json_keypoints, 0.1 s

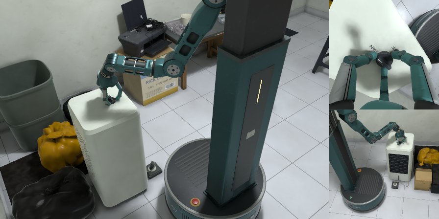R 423 329 637, 0 0 -100, -97 -24 0, 41, tips 0 -28 153, 25 15 153, -25 15 153. Camera -708 746 1525, 65 -42 -64, -57 -82 -4
{"arm": {"points": [422.9, 329.9, 756.6, 452.7, 336.7, 636.6, 393.2, 322.1, 636.6], "thumb": [0.0, -28.3, 153.0], "index": [25.4, 14.7, 153.2], "middle": [-25.2, 14.6, 152.8]}}

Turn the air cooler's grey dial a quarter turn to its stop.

{"arm": {"points": [422.7, 329.7, 756.5, 456.2, 337.5, 636.4, 389.2, 320.9, 636.5], "thumb": [0.0, -34.3, 152.0], "index": [29.4, 17.7, 152.2], "middle": [-30.2, 17.6, 151.8]}}
